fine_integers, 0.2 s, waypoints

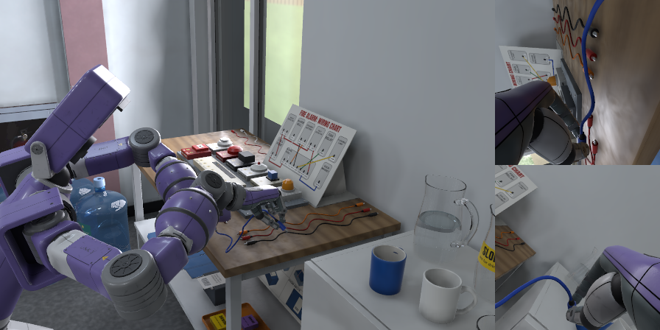R 604 -295 995, 49 -13 -86, 87 10 48, 0, tips 14 37 125, 16 58 126, 7 45 63, -10 43 56. L 564 50 848, 3 84 -54, -100 3 -1, 1, tips 16 -36 124, 16 -58 125, 7 -45 63, -10 -43 56. Base. Camera 67 -1210 1552, 41 84 -36, 90 -44 1
60383,-29533,99520,18122,19349,3420,1,1439,3654,12450,1593,5778,12603,651,4532,6300,-997,4334,5606,56426,5002,84819,-15825,16318,8625,111,1559,-3557,12365,1613,-5847,12520,658,-4488,6276,-996,-4292,5608,0,0,0

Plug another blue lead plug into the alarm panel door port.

61020,-28756,99221,19241,19356,3928,58,1565,4486,12223,1689,4982,12301,651,4437,6399,-994,4262,5655,57135,4998,86746,-16996,16784,7716,0,1627,-3949,12232,1684,-5419,12378,658,-4489,6426,-995,-4291,5704,-11,-9,0
